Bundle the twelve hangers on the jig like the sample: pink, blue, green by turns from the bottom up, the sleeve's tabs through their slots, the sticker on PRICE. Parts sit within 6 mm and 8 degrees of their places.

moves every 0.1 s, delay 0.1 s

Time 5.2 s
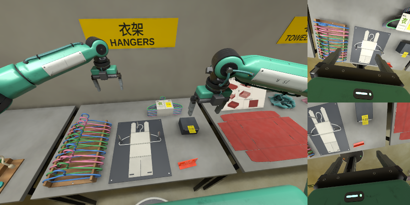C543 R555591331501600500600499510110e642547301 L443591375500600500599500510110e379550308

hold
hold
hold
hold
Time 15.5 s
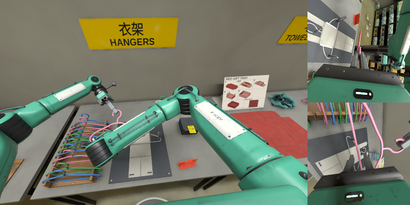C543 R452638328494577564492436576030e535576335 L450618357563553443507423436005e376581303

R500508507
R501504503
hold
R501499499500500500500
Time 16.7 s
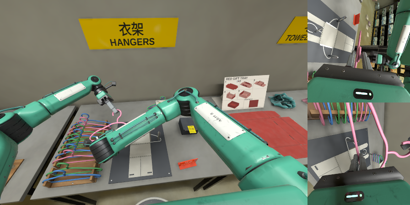C543 R452642331493577564491436576006e536578335 L449618357563553443507423436021e376581303

R502500498 L500498499
R504504496498500500500 L491492505501500500500
R507508495496500500500 L480487509502500500500e500489503
R510508499493500499500 L470490498506500501500
R512507503491500499500e517501504 L464497483511500502500
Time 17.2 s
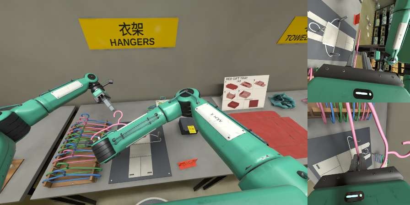C544 R453645330494579561491439579006e538579335 L443615359563554445507425435021e376579303

R513505506490500499500 L462504471514500502500
R513504507490500499500 L463507466515500501500
R514505507490500499500 L465508464514500501500
R514506507490500499500 L466508465514500502500e468493452
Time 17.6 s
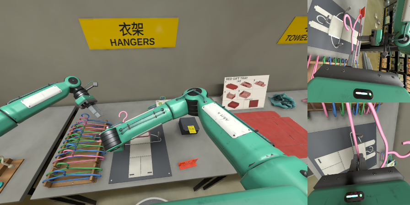C543 R459648333495588548490452587006e546580337 L427618347562565457508440421021e360577287

R514505508490501500500 L466509466514500502500e471491450
R514505508490501500500 L465508466515501502500e474492447
R514505507490500499500 L465508465514501502500e478490447
R513504507490500499500 L466507466514500502500
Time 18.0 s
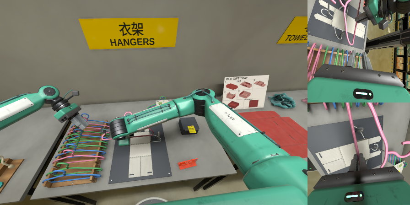C543 R464650337496594534490465593006e554581338 L412622333560575472509459409021e346573264

R514504508490500499500 L465507466514500501500
R514505508490500499500 L465508465514500501500
R514504508490500499500 L466508466514500502500
R514505507490500499500 L466509466514500502500
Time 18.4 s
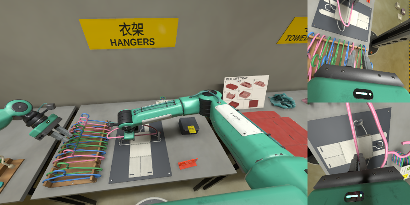C543 R470653341498598520489480597006e561583338 L397626319559580489510479403021e340568239

R514504507490500499500 L468515468514500502500
R513504507490500499500 L472523472512500502500
R512504507491501499500 L480528480508500501500
R509503505493501500500 L490528489504500501500
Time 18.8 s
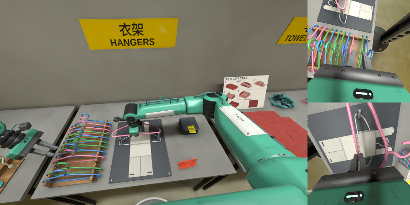C543 R475655344500600505489495599006e567585338 L383634307557582504511498401021e339559218

R506501503 L497518496
R503500501499500500500
hold
hold
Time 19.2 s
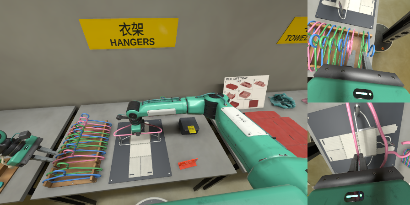C543 R477656345500600499490501599006e569586337 L382640305557582506511500401021e339558216

hold
R502507502501500500500 L504500490
R503516504502499499500e496504499 L506502480
R503528503e495511497 L508503471501500500500
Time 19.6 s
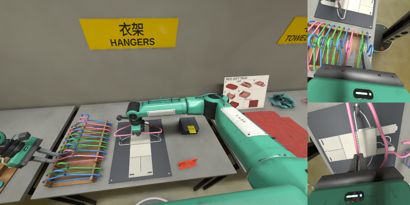C543 R478658346501600500490500599006e569586337 L383641302557582506511500401021e340558215

R503537502502500500500e494518495 L510505468
R502545501e493523493 L513511475
R501545501e492523492 L515517487
R501540501e492521492 L514517496
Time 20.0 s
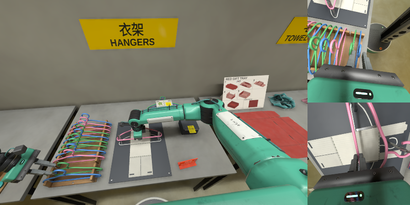C543 R478675348501600502489498599006e566593336 L387645292557582507511501401021e341553208

R501532500e492516494 L512514500500500499500
R501518499e495510496 L508508500
R501506499 L504504499
hold
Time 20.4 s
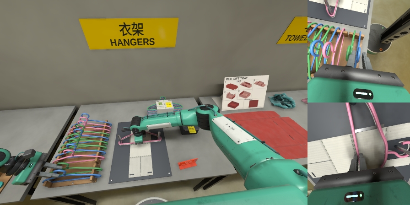C543 R478687347501600502489498599006e564600333 L391650292558581507511501401021e340555211

hold
R501499499500500500511 L501499499500500501478
hold
hold
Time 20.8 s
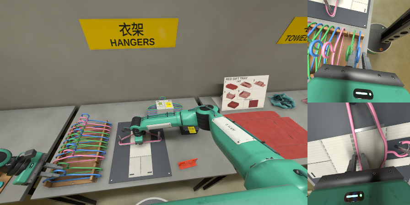C543 R478687347501600502489498599017e564600333 L391651292557582507511501401009e340555211

hold
R501497499 L502496499
R501485499 L502484499
R501470499500500500513 L501470499
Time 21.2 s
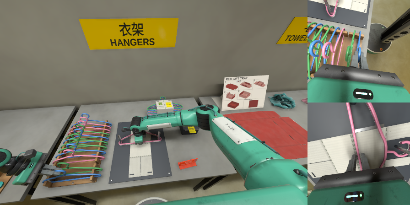C543 R478686347501600502489498599017e564600333 L391650292557582507511501401006e340555211

R498457496503500500500 L502456499e504493481
R495451492506500501500 L505449499501500499500
R488456487511500501500 L509447500
R482464483516500501500e485479507 L514448501
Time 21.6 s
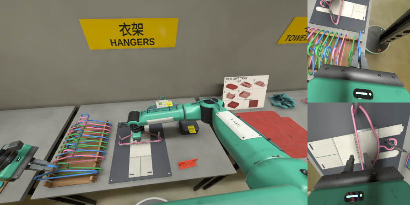C543 R476668346500600509489492599030e566592336 L392631292557582508511501401006e342552203

R479469480518500502500 L518449502
R479470480518500502500 L519450503
R479469480518500502500 L520451511497500499500
R480469479519499502500 L519457521494500499500
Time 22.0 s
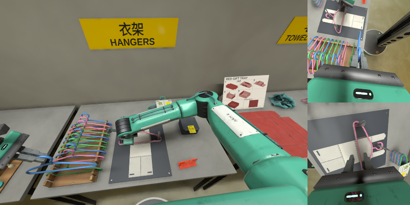C543 R467654338497594534490466593030e559584338 L399609293557582507511501401006e343550199

R480470480519499502500 L514472534491501498500
R480470480518500502500 L509488545489500498500
R482473483515500501500 L506499550488500498500
R486478486513500501500 L505504550487500499500
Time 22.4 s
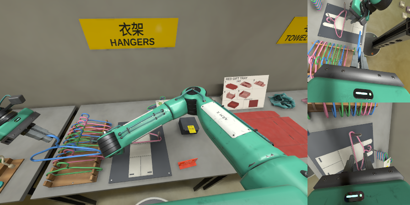C543 R458641329494581558491442581030e544578338 L403599308559581495510486401006e339559220

R493487491508500501500 L504505549487500499500e507524570
R499495495 L505505549487500499500e512517567
L506505549487500499500e517515565
L509507548487500499500
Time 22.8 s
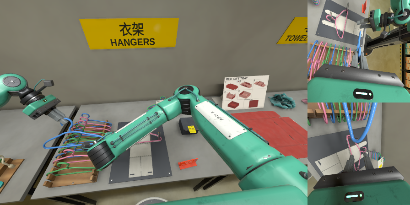C543 R455637326494575565491434575030e536576336 L405602330561577479509467406006e342569250

L516510544486500499500
L525512539486500499500
L536513531486500499500
L544515523487500499500
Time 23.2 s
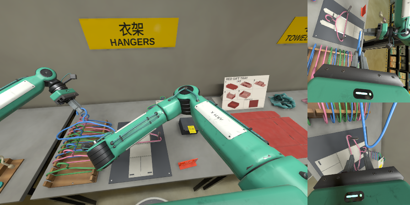C543 R455637326494576565491435575030e536576336 L413606348562569463508447415006e353575276

L548515514488499499500e529511537
L550515508488499499500e528511531
L551515506489500499500e530513530
L550515506490500499500e531513528
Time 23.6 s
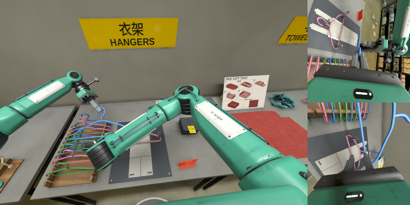C543 R454637326494576565491435575030e536576336 L433613354563560451507432427006e365580292

L544513505491500499500
L534510504493500499500
L520505501496499500500
hold
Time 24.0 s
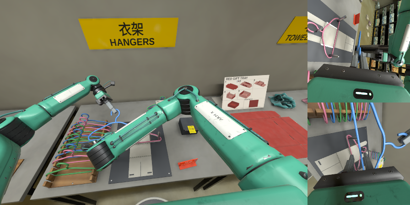C544 R454637326494576565491435575030e536576335 L449618357563553443506424436006e376585301

L500498498500500500500
L500499499
hold
hold
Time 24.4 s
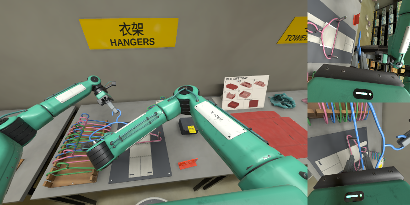C543 R454637326494576565491435575030e536576336 L450618357564552443506423436006e377586302

hold
L501499498
hold
L501499498
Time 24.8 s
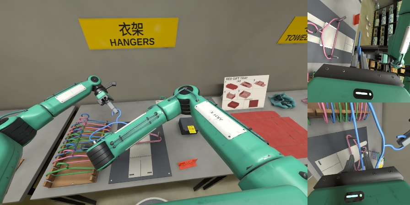C543 R454637326494576565491435575030e536576335 L450618357563552443506423436006e377586302

hold
hold
R496504506
R492509513
R493512514499500500500
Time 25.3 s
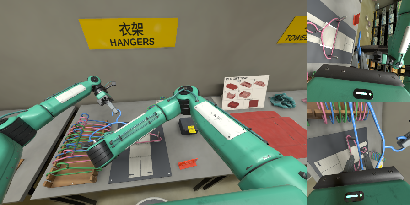C543 R453638328494576565491435575030e535576335 L450618357563553443506423436006e377586302

R496511512
R499506507
hold
hold
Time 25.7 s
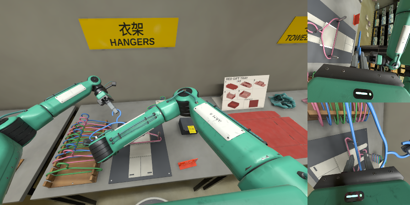C544 R451642332494576564491435576030e536578335 L450618357563552443506423436006e377586302

R501499498500500500470
hold
hold
hold
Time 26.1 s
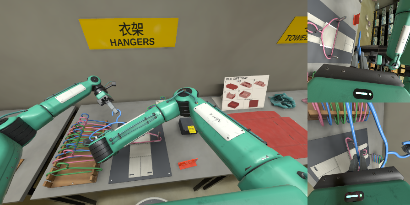C543 R451643332494576564491436576006e535578335 L450618357564552443506423436006e377586302

L502499498500500500516
hold
hold
L501499499
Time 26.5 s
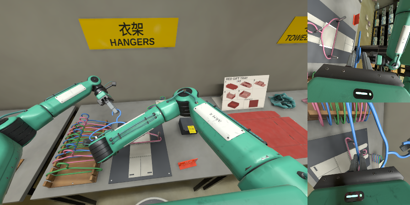C543 R451642332494576564491435576006e535578335 L450618356564552443506423436022e377586302

R502500499 L499498500
R505505497498500500500e503500501 L490492506
R508509495496500500500 L479486509502500501500
R512509500493500500500 L468491498508500501500
R515508505490500499500 L460500481513500502500e465492469
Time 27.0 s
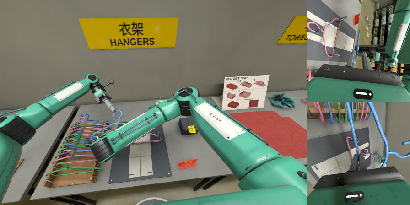C543 R453645331494578562491438578006e537578335 L445615359563553444506424435022e377584302

R516507508488500499500 L457506470516500502500e458494458
R516507508488500499500 L458508466517500502500e459495452
R516507509489500499500 L461509466516500502500e463495450
R516507509489500499500 L462509466516500502500e467493449
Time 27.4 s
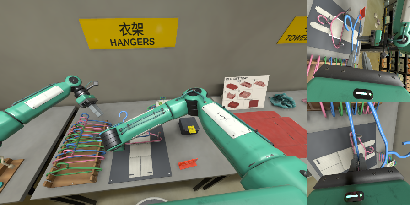C543 R459649334495587548490451587006e547580337 L427618349562566457508440420022e360581285

R516507509489500499500 L461509466516500502500e470492445
R516507509489500499500 L460510466516500502500e474489444
R516507508489501499500 L460509466516500502500
R517506508488501499500 L460509465516500502500
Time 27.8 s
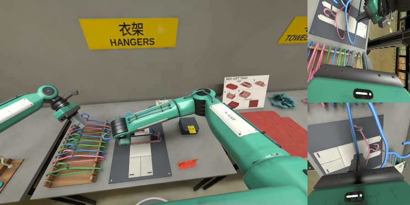C543 R465652339497594534489466594006e556581338 L410622335560576475510461408022e346577260

R516506508488500499500 L460509466516500502500
R516506509489500498500 L461510467516500502500
R516506509489500499500 L463516469515500502500
R516506509489500499500 L466523471514500502500
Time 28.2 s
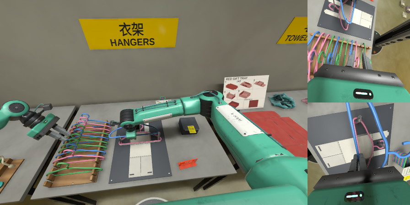C543 R472655343500599517489483598006e563583338 L393627321558581494511485402022e339568234

R514505508491500499500 L478528480510501502500
R511503506493500499500 L489529489505501501500
R507502503496500500500 L496519496
R503501500498500500500
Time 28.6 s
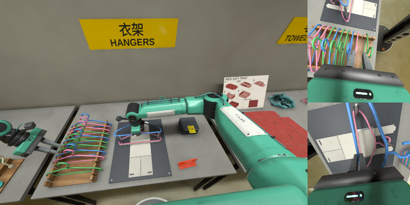C543 R477658347501600503489497599006e568585338 L382638313557582506510500401022e339562222

L501499499
hold
hold
R501499500
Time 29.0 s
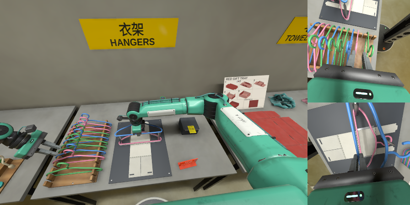C543 R478658346501600501489499599006e569586337 L382640312557582506510500401022e339562222

hold
L502498500
hold
hold
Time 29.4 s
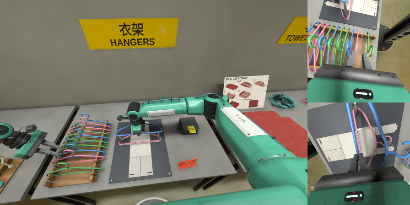C543 R478658347501600501489499599006e568586337 L382640312557582506510500401022e339562222

L501499499
hold
R501503500 L501500494
R501509500501500500500 L503501485
R501519500 L505502476501499500500
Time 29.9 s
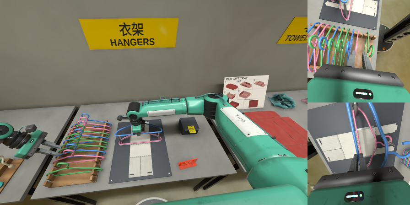C543 R478659347501600501489499599006e568586337 L382640312557582506510500401022e339562222

R502530500501501500500e493513497 L506504469
R502538500 L509508472
R501539500501500500500 L513514484
R500537500 L514517494
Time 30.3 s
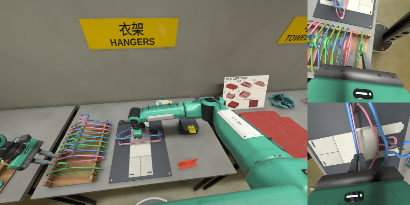C543 R478670348502600502490498599006e567591336 L384642301557582507511501401022e340555215

R501531501 L512515499
R502521500 L509511500
R501510499 L506506499
hold
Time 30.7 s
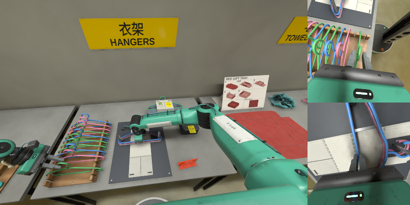C543 R478684347502600502489498599006e565598333 L389649300557582507511500401022e340557217

L502500499
R501499500500500500511 L501499500501500500478
hold
R501499499
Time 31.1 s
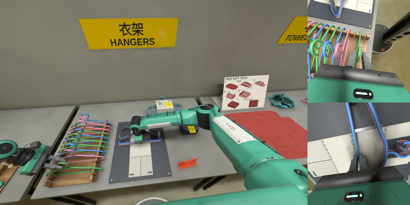C543 R478685348502600502490498599016e564599333 L389650300557582507511501401009e339558217

hold
R501496499 L501496499
R501485499 L501483499
R500471498501500500513e503484506 L502468499
